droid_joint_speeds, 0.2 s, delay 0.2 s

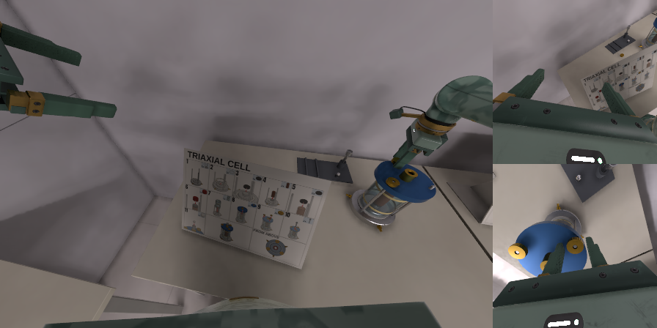R joints 95 69 -95 77 124 -105 165, 471 -514 1064, -1 0 -100, 83 -56 0, 42. L joints 80 72 -30 135 -115 93 -24, 396 230 1347, 69 -45 -57, -71 -59 -40, 110. Torso joints 410. Base. Camera 122 -4 1447, 68 -3 -73, -4 -100 0

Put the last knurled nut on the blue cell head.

[0.14, 0.01, 0.03, 0.04, 0.12, -0.22, 0.09, 0.62, 0.00, 0.01, 0.00, 0.00, 0.01, 0.00, 0.00, 0.00, 0.000, 0.000, 0.000, 0.00]
